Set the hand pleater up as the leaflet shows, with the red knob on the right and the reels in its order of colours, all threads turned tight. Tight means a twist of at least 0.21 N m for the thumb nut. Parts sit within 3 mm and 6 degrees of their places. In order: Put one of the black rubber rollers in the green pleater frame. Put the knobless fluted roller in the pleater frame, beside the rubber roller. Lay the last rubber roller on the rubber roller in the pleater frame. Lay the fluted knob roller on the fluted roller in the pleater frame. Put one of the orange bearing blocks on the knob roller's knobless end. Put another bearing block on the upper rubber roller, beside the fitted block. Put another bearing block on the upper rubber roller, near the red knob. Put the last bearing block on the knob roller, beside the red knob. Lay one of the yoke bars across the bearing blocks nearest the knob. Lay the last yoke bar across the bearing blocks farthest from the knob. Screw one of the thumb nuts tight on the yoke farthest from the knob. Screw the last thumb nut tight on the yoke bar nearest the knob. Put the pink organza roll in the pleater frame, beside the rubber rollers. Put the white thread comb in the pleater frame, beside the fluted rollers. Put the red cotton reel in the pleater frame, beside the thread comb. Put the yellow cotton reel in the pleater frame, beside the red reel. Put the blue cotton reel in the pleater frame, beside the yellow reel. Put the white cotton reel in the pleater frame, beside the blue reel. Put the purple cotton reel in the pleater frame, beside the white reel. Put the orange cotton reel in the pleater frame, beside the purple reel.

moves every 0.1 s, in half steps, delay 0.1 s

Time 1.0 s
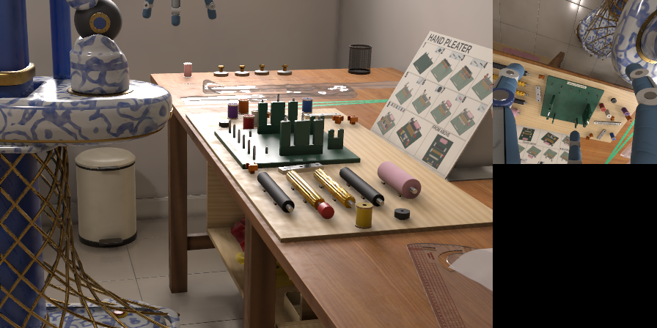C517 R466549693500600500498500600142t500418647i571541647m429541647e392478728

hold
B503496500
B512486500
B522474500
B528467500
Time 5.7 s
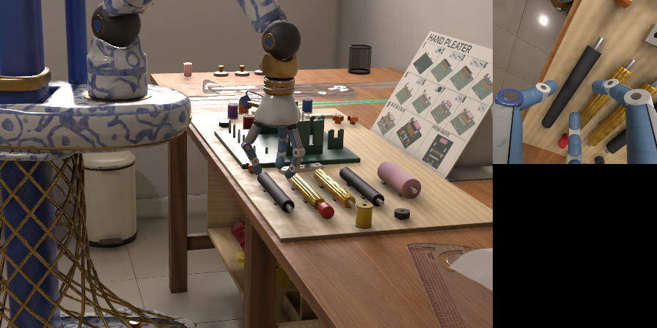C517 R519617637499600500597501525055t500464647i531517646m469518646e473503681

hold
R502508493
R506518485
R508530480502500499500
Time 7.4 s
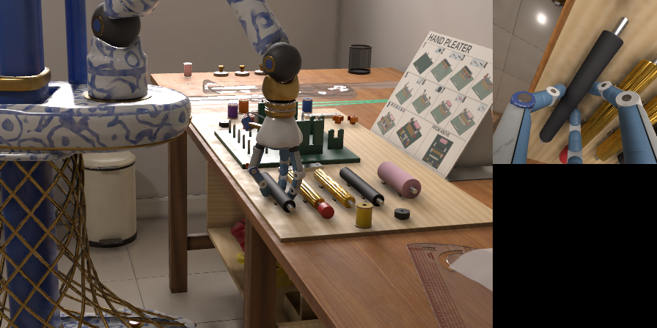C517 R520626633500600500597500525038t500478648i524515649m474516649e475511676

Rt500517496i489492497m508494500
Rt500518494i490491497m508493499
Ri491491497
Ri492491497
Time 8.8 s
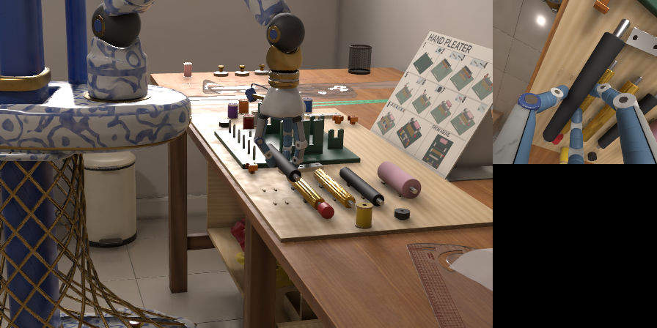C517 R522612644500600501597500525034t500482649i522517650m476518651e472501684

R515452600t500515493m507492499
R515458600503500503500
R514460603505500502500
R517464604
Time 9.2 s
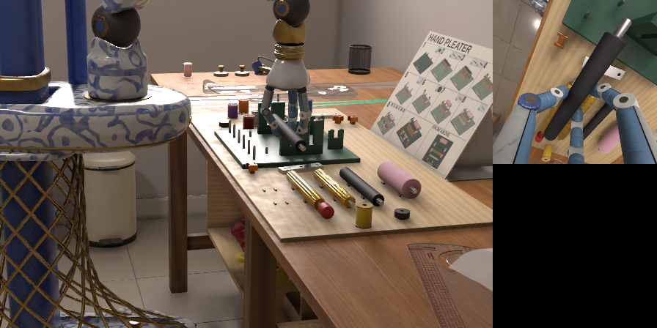C517 R525602668500600503597500525034t500483649i523517650m476518653e469491699

R515468607
R515472607503500501500
R517474604504500501500
R517478604504500501500
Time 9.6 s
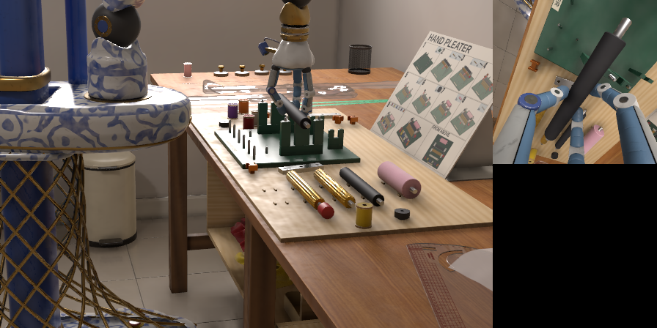C517 R528596687499600504597500525034t500483649i523517650m476519653e466487706

R515482607
R517488611503500503500
R515496607505500502500
R517508598
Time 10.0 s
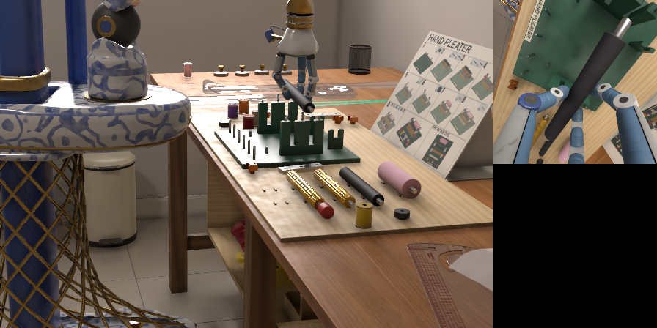C517 R532594712498600506597500524034t500483649i523517650m476519653e466485716

R513520587
R509526556504500499500
R503526528
R501516508
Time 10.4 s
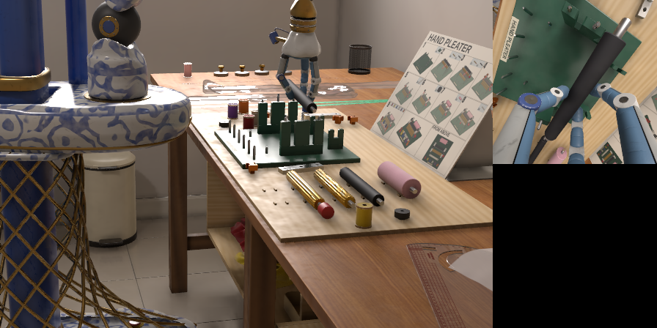C517 R534599725498600508597500524034t500483649i523517650m476519653e470487719

hold
hold
hold
hold
R500500500498502501500
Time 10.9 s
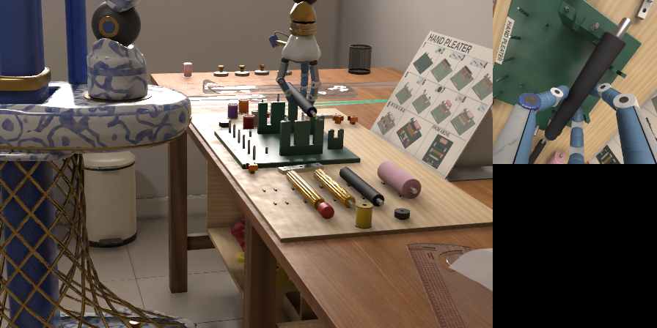C517 R534600726499600509597499524034t500483649i523517650m476519653e471487719

R497502499496504501500
R498504501496504499500
R500504500
R500508500497502499500
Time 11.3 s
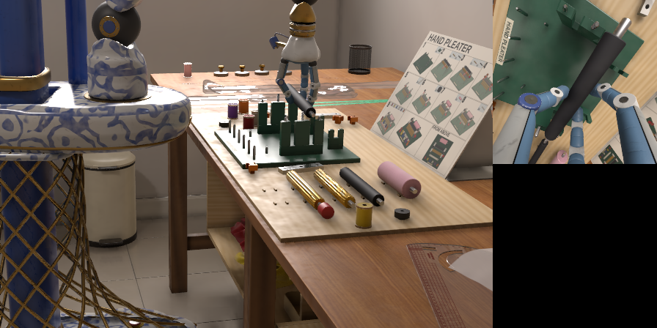C517 R534600726499600506597500522034t500483649i523517650m476519653e471487720

R499514498
R498516501
R499514498
R501508496
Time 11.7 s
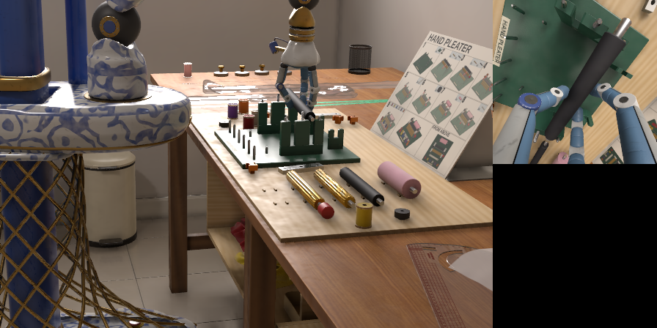C517 R534604725499600506598500522034t500483649i523517650m476519653e473488720

R501504491
R502502493496500499500
R501502497493500498500
R501506502490500497500
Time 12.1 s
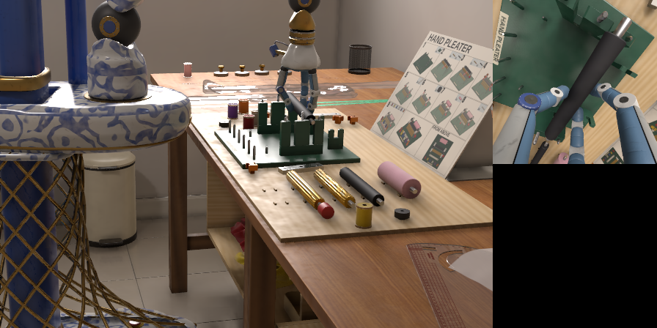C517 R534605724499600504598500522034t500483649i523517651m477519653e473489720

R500508500489500498500
R500506500489500498500
R500504500493500498500
hold
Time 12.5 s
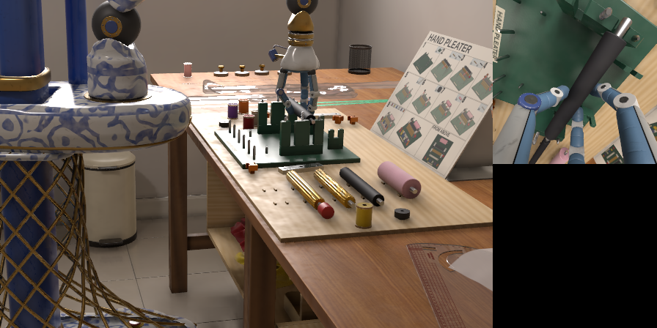C517 R534607725501600497598500522034t500483649i523517651m477519653e474489723

R500500500497500499500
R500498500
hold
hold
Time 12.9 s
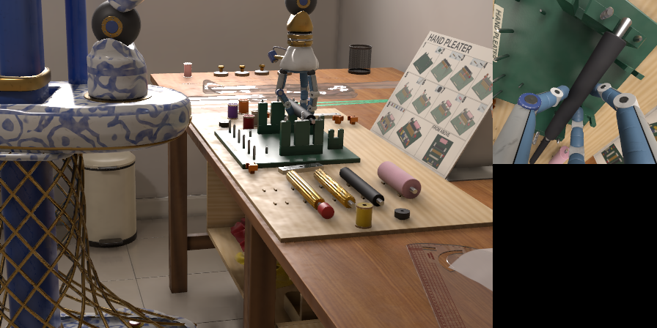C517 R534607725502600496598499522034t500483649i523517651m477519653e474489724

hold
R500498500
R499500503
R499512503
R498526501
R500540500
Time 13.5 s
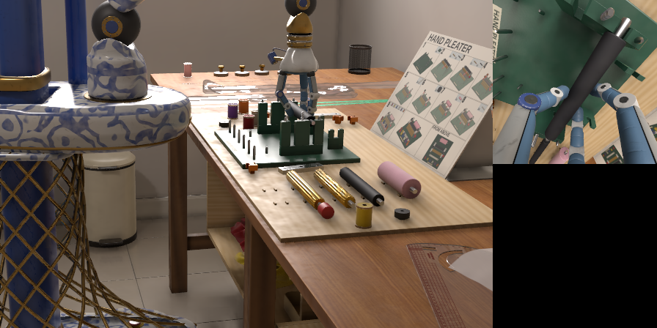C517 R534609725502600495598499522034t500483649i523517651m477519653e474489724

R500546500
R498542501
R498532501
R500518500
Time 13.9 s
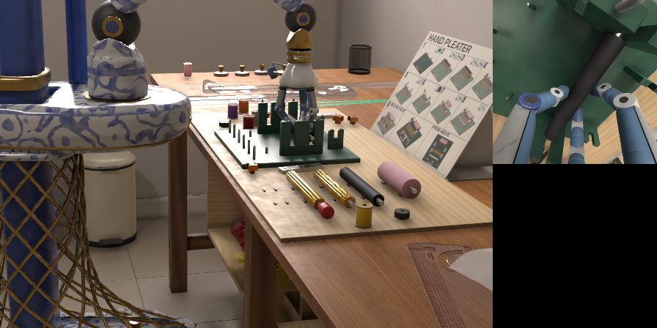C517 R534618725502600495598499522034t500483649i523517651m477519653e480494725

R500504500
hold
hold
R500500500t500511495i493492497m505493498
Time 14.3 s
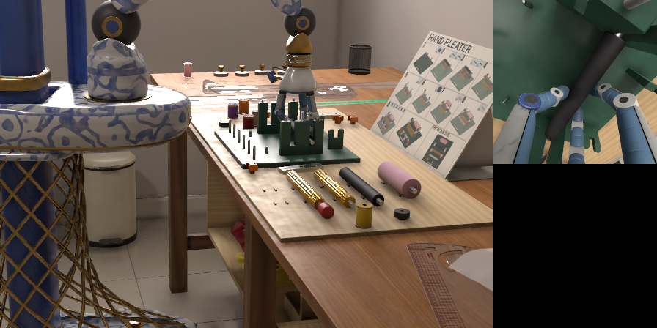C517 R534619725502600495598499522034t500483649i523517651m477519653e481494725

Rt500504499i498497500m502498500
Rt500499500i501500500m499500500
R500496500t500499500i501500500m499500500
R500482500t500498499i502501499m498500499
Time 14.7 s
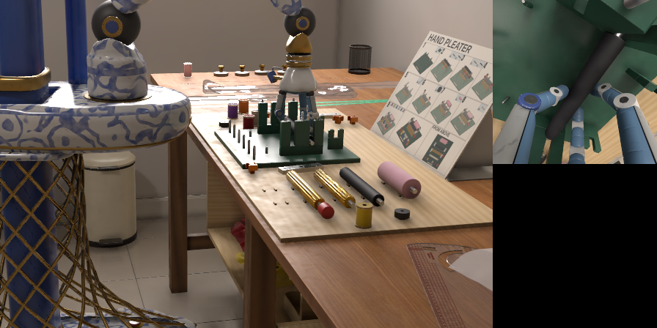C517 R534619725502600496598499522038t500481649i524518651m476520653e481494725

R499464498t500498499i502501499m497501499
R501438489t500495499i504501499m495501498
R504424475t500492499i505500498m497499497
R509426446503500501500t500489499i507501498m496499496
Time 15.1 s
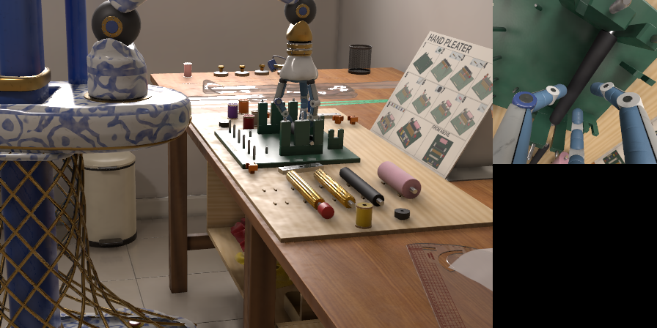C517 R535608723502600496598499522045t500476648i527519649m472520651e474489723

R514440417503498501500t500488499i508502498m495500497
R518462397i505501498m496500497
R519480390501498502500i501499499m498499499
R521494389i498498499
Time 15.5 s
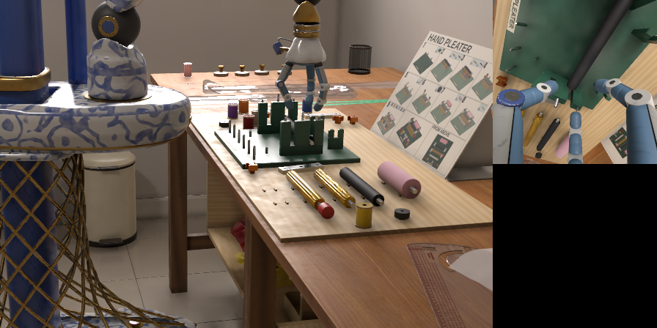C517 R537599706502600497597499523058t500464647i533520647m469519647e471488717

R521504387m500499500
R519512388502500499500
R519518388
R519524388500498500500t500501500
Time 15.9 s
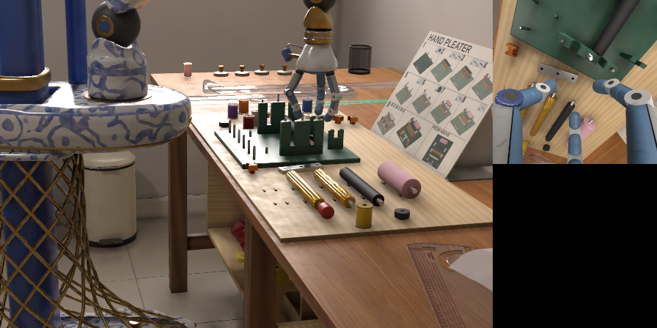C517 R541600683501600499597500523057t500464647i532518647m469518647e475492707

R520528392
R520536392500498500500
R519540396
R516548404
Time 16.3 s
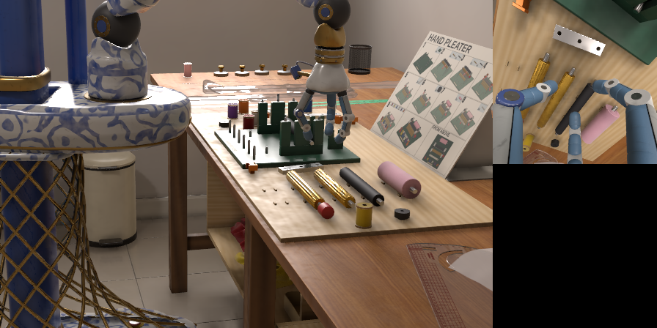C517 R546608657500600499597501525056t500465647i531518647m469518647e483506692

R515550419499500498500
R509544446
R505534473499500498500
R501520491
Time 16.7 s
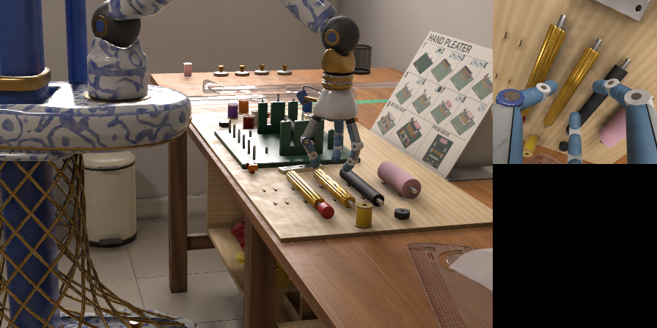C517 R548617645500600500597500525056t500465647i531518647m469518647e487516684

hold
R501500502
hold
hold
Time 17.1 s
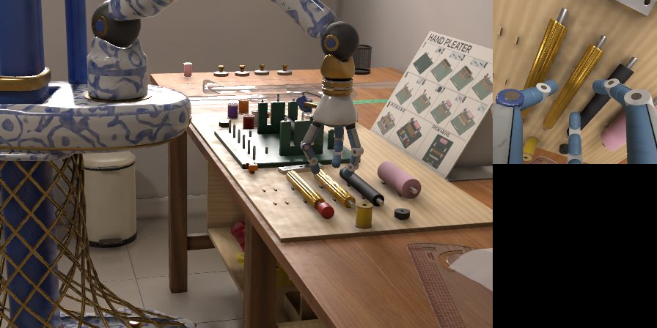C517 R548618645500600499597500525056t500465647i531518647m469518647e487517683

hold
R504508492
R507518485
R508528480
R508534480
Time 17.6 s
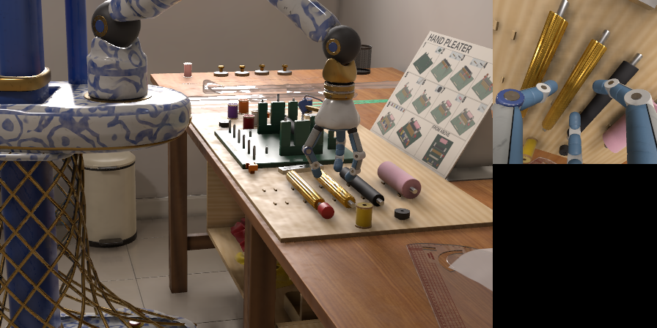C517 R549620643500600500597500525056t500465647i531518647m469518647e488519682

R506532487
R502528495
R500516500
hold
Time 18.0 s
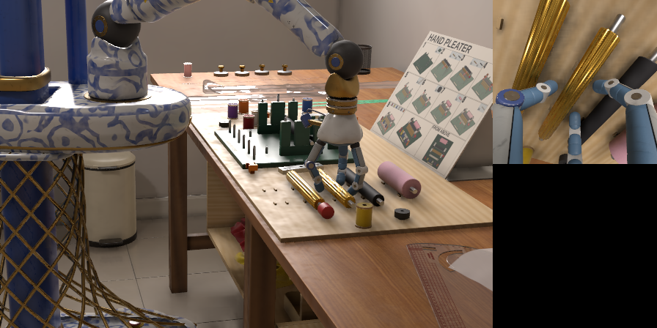C517 R550627641500600500597500525056t500465647i531518647m469518647e490525680

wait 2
Rt500509502i494496502m507496502
Rt500514500
Rt500516499i493496502m508496501
Rt500518496i491495500m509495500
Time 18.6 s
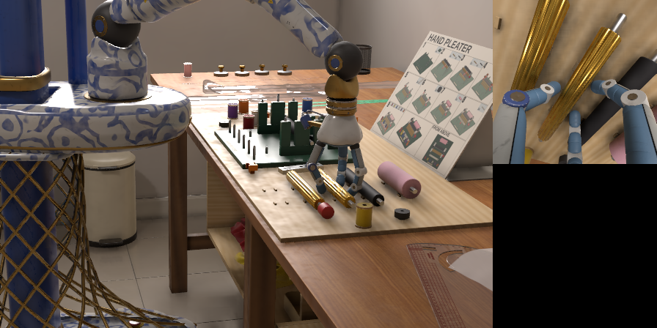C517 R550627641501600499597500525047t500472648i528516648m471517649e490525680

Rt500518495i490495499m509494499
Rt500518494i489494498
R503502503502500499500t500519493i489492497m506495499
Rt500519493i492492497m504496499
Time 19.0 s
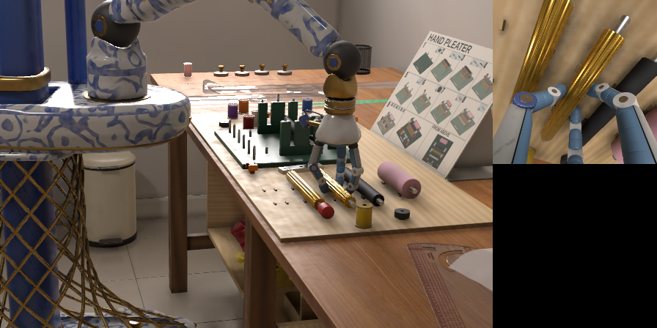C517 R549626640500600499597500525033t500479648i520514649m477515649e489524680

Ri495492497
Ri497491498
Ri498491498m503496499
Ri499492499m502496500
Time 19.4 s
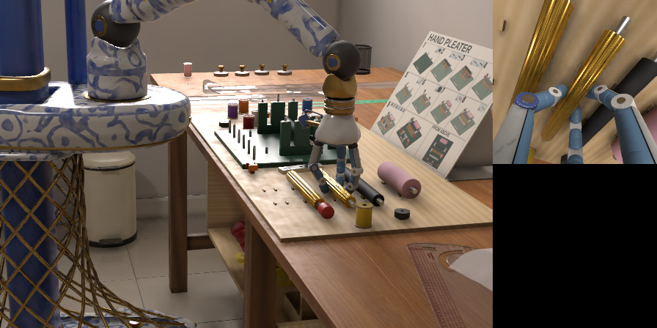C517 R549626640501600499597499524031t500479649i518514649m477515650e489524680

R506500504
R506486504
R504466507
R498436520
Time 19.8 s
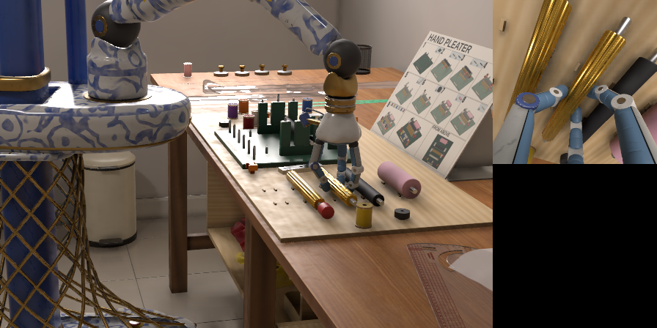C517 R550624641501600500597499525032t500482648i519516650m477518651e489523681

R488414534503500501500
R480408558
R476418578503500501500
R469432595504500501500
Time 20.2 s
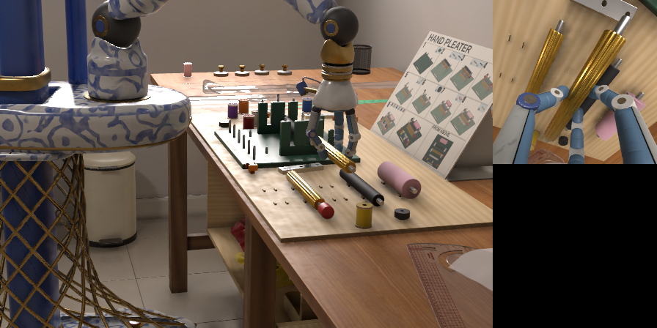C517 R546607652501600501597499525032t500482648i519516650m477518651e483508688

R467444600505500502500
R466454605
R465460607503500503500
R464468610
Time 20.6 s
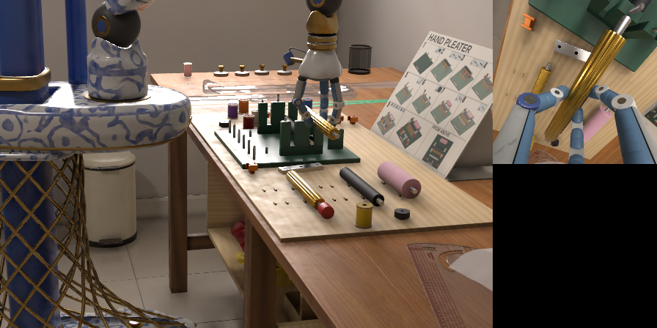C517 R540598670500600502597499525032t500482648i519516650m477518651e477497697

R464474610505500502500
R462482612
R464486612505498502500
R462492612
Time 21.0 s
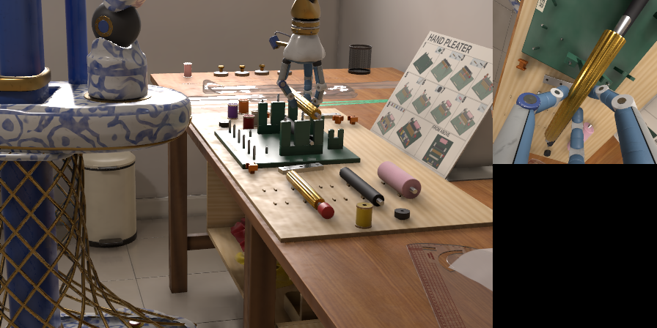C517 R532594696500600505597499525032t500482648i519516650m477518651e466486710

R464498610505500502500
R466510605
R470518593
R478524565503500501500
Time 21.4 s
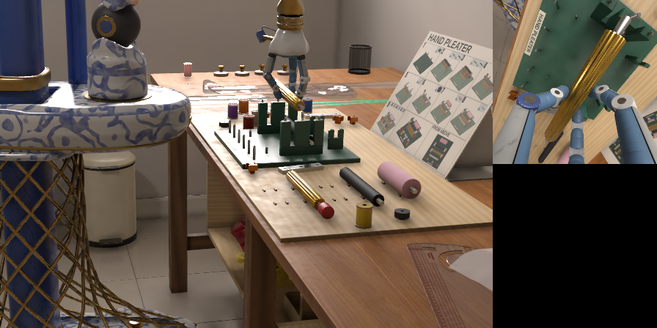C517 R526595715499600507597499525032t500482648i519516650m477518651e462483716

R486524534504500501500
R496514512
hold
hold
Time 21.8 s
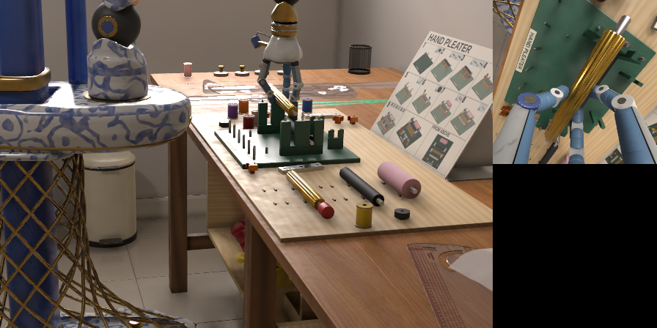C517 R524600722499600508597499525032t500482648i519516650m477518651e463483718

hold
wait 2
R500500500500502500500
R499504498500504500500
R499506498499506503500
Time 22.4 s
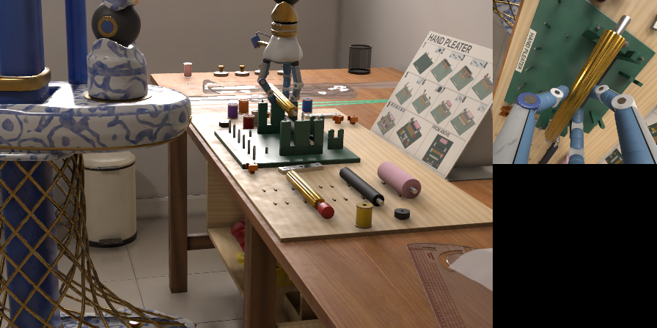C517 R524600722499600509597499524032t500482648i519516650m477518651e463483718

R499506498
R500508500500502500500
R500512500
R500514500
